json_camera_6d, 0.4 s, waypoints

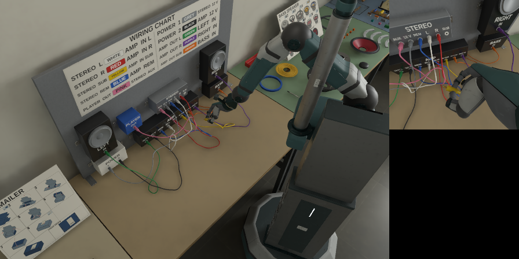R 62 -35 1534, -51 81 29, -13 -40 91, 1, tips 18 35 106, 20 55 108, 6 45 63. Base. Camera 1326, 0 -64 -77
{"arm": {"position": [0.062, -0.035, 1.534], "rotation": [-0.851, -0.421, -0.314, -0.135, -0.403, 0.905], "gripper": 0.001, "thumb": [0.018, 0.035, 0.106], "index": [0.020, 0.055, 0.108], "middle": [0.006, 0.045, 0.063]}, "base": [0.000, 0.000, 0.000]}

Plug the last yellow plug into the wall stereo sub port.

{"arm": {"position": [0.052, -0.079, 1.528], "rotation": [-0.775, -0.626, 0.086, 0.247, -0.176, 0.953], "gripper": 0.000, "thumb": [0.019, 0.047, 0.100], "index": [0.020, 0.044, 0.101], "middle": [0.006, 0.045, 0.062]}, "base": [0.000, 0.000, 0.000]}
